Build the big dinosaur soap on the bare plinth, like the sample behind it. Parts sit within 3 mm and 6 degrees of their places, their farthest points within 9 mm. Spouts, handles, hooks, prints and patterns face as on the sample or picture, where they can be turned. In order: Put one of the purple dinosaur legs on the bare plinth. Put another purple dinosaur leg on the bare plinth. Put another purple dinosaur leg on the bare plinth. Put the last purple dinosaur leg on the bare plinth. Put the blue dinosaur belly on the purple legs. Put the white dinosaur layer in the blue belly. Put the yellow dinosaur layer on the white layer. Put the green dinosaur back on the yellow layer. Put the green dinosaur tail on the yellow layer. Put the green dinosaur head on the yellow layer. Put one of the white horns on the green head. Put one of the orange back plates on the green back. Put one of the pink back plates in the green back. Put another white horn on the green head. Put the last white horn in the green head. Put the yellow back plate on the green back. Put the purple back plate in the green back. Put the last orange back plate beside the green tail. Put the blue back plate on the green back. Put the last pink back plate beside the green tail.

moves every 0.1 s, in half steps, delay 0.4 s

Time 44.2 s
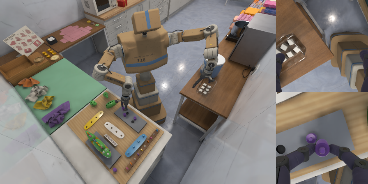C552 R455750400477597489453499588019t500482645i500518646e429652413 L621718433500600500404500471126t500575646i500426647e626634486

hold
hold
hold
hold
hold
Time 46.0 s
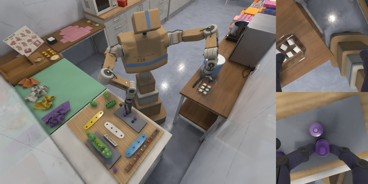C552 R459761399477596487450500587019t500482645i500518646e434659412 L621718433500600500404500471126t500575646i500426647e626634486

R498506504
R497504503
hold
R497500501
hold
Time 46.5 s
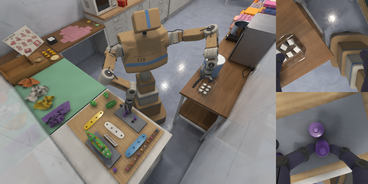C552 R459763399477596487450500587019t500482645i500518646e435661412 L621718433500600500404500471126t500575646i500426647e626634486

hold
R497498501
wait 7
Rt500511496i500484494
Rt500503499i500495499
Rt500499500i500501500
Rt500497500i500503500
Rt500496500i500504500
hold
Rt500498500
Rt500498500
Ri500501500
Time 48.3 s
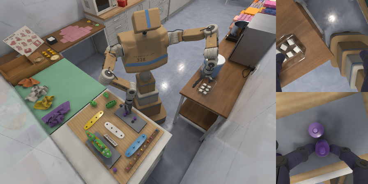C552 R459763399477596487450500587023t500480645i500520646e435661412 L621718433500600500404500471126t500575646i500426647e626634486

Ri500502501
R499494502t500499501
R499484502
R499470502
R498456504
R499444502
R499446502
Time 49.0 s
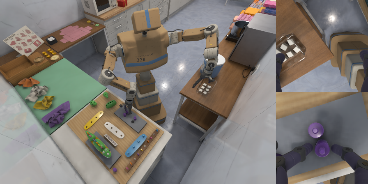C552 R459763399477596487450500587032t500476646i500524647e435661412 L621718433500600500404500471126t500575646i500426647e626634486

R499458502
R498476504
hold
hold
hold
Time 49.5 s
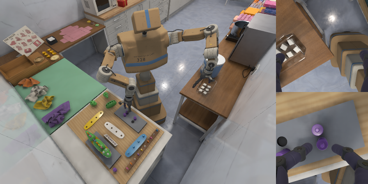C552 R459753399478596486450501587032t500475646i500525647e433654412 L621718433500600500404500471126t500575646i500426647e626633486

hold
B501500502
B504500511
B509499528
R500498500 B514498545
B518498557
B520498563
